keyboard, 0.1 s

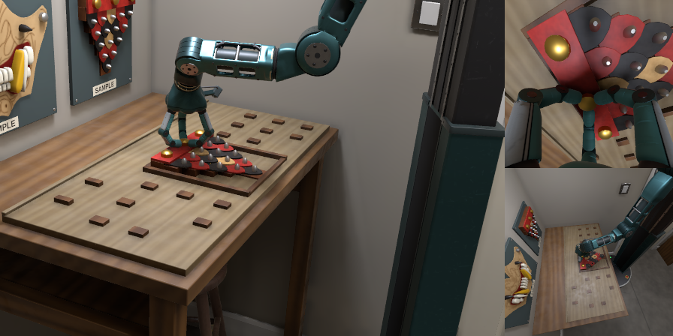R -121 555 1406, 0 100 0, 22 0 -98, 21, tips 0 -20 136, 15 9 136, -16 9 136. Base. Camera 601, 3 39 92, 100 -7 0

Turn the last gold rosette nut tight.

> e12 x15
